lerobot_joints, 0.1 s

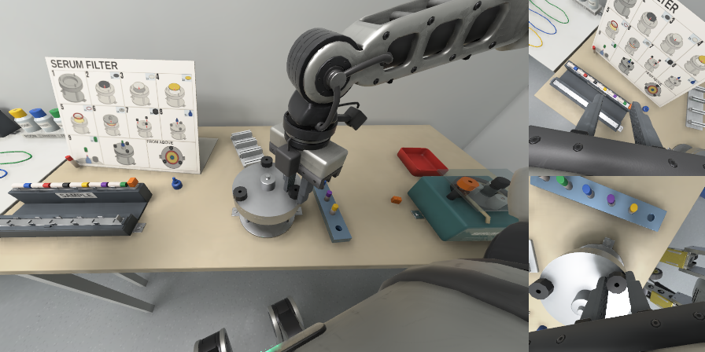R joints 130 49 -117 136 -68 76 152, 292 -165 121, 0 0 -100, -96 -27 0, 26. L joints 116 55 -76 110 -93 99 -123, 460 240 315, 57 2 -82, 5 -100 1, 40. Torso joints 309. Base. Head -22 46. Camera 115 -30 383, 65 -26 -72, -37 -93 0
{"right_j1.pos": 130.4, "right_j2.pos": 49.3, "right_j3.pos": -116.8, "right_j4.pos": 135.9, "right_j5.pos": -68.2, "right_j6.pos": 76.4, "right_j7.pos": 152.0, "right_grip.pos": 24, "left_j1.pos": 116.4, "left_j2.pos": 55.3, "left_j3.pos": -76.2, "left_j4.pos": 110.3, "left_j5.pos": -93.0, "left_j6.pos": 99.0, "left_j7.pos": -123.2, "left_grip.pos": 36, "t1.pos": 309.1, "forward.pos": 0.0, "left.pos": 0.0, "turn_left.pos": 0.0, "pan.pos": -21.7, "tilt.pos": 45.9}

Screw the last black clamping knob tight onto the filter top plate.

{"right_j1.pos": 130.4, "right_j2.pos": 49.3, "right_j3.pos": -116.8, "right_j4.pos": 135.8, "right_j5.pos": -68.2, "right_j6.pos": 76.4, "right_j7.pos": 152.0, "right_grip.pos": 38, "left_j1.pos": 116.4, "left_j2.pos": 55.3, "left_j3.pos": -76.2, "left_j4.pos": 110.3, "left_j5.pos": -93.0, "left_j6.pos": 99.0, "left_j7.pos": -123.1, "left_grip.pos": 36, "t1.pos": 309.0, "forward.pos": -0.2, "left.pos": 0.0, "turn_left.pos": 0.0, "pan.pos": -21.6, "tilt.pos": 45.8}
